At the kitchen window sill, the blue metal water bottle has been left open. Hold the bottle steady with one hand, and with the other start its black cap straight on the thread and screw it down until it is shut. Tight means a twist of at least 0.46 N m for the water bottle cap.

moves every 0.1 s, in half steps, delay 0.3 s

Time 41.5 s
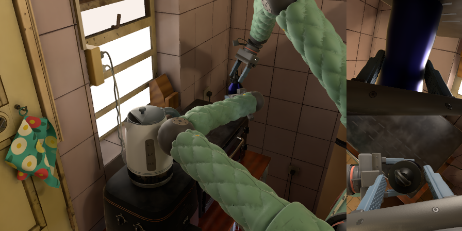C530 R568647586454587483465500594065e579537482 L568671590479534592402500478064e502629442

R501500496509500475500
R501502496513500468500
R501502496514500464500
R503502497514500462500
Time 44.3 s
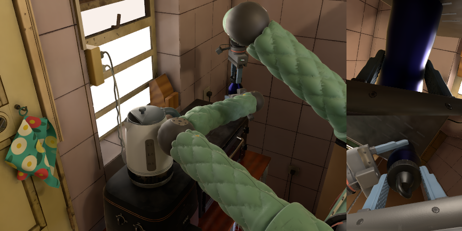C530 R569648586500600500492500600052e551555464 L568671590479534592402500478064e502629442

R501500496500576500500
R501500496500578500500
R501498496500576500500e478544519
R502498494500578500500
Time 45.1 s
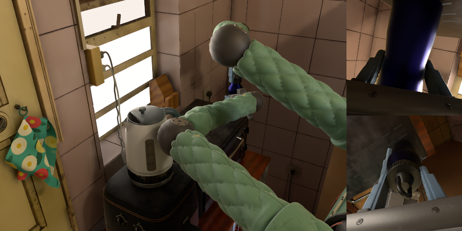C530 R569648586500600500585500553052e541569463 L568671590479534592402500478064e502629442

R501498496500578500500e484542521
R501500496500576500500
R501500496500576500500
R500500494500576500500
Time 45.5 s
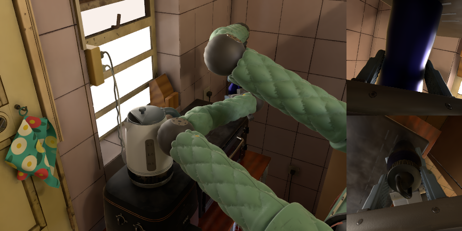C530 R569648586500600500600500507052e538574463 L568671590479534592402500478064e502629442

R499500496500576500500e489538518
R499498496500576500500
R501498496500576500500
R501500496502578501500
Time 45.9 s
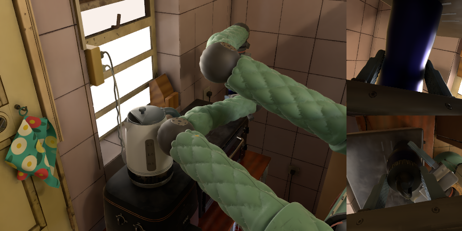C530 R569649586500600500588500453052e535580464 L568671590479534592402500478064e502629442

R501500496502576501500e491536518
R499498496502576501500
R501498496502578501500
R501500496500576500500
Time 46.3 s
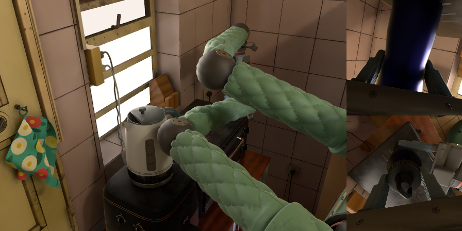C530 R569649586500600500551500414052e533585464 L568671590480534592402500478064e502629442

R501500496500576500500e495534519
R501500496502576501500
R501500496502576501500
R499500496500572500500e495530517
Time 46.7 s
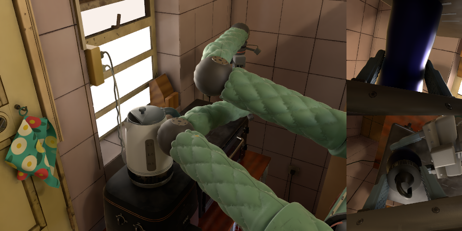C530 R569649586500600500491500400052e531591465 L568671590480534592402500478064e502629442

R499500498500560500500
R501498496502548501500
R501500496502536501500
R501500496500530500500
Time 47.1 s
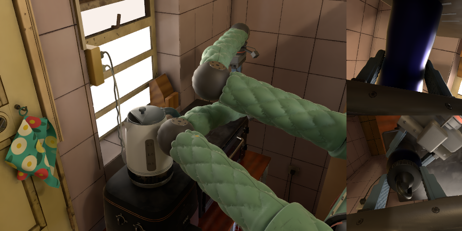C530 R569649586500600500447500415052e530594465 L568671590480534592402500478064e502629442

R499500498500528500500
R501500498500530500500
R501500496502528501500
R501500496502528501500
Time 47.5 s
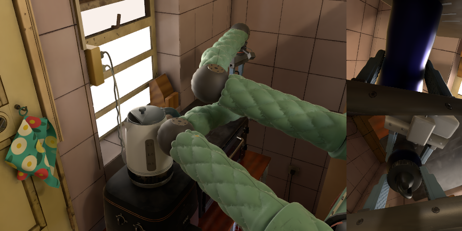C530 R569649586500600500427500432052e529597465 L568671590480534592402500478064e502629442

R499500496501530498500e501514513
R499498498500530500500
R501500496500528500500
R501500496502530501500
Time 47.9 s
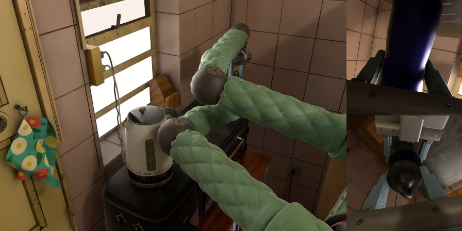C530 R569649586500600500413500451052e528599465 L568671590480534592402500479064e502629442

R501500496502530501500
R501500496501526498500
R499496496500498500500 L499496496500498500500
hold
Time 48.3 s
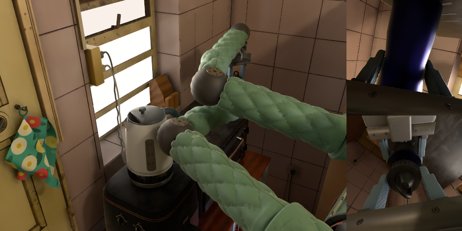C530 R569649586500600500405500468052e528600466 L568671590482534592402500480065e502629442

hold
hold
hold
hold
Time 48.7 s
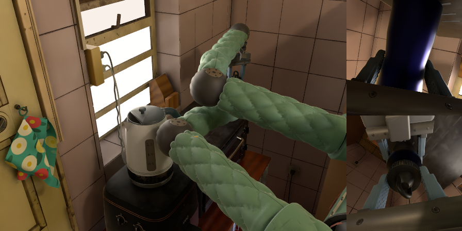C530 R569649586500600500405500468052e528600466 L568671590481534592402500479065e502629442

Re509484513
Re516456509
Re523442508
Re524444511
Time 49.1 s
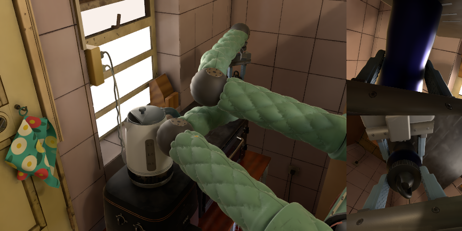C530 R569649586500600500405500468052e529598465 L568671590481534592402500479065e502629442

R503496497e527444514
Re529444514
R501496496e531446515
Re531450517
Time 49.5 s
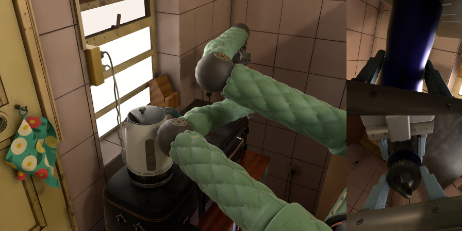C530 R569649586500600500405500468052e533584464 L568671590481534592402500479065e502629442

Re533452517
Re536452520
Re537454523
Re539454525
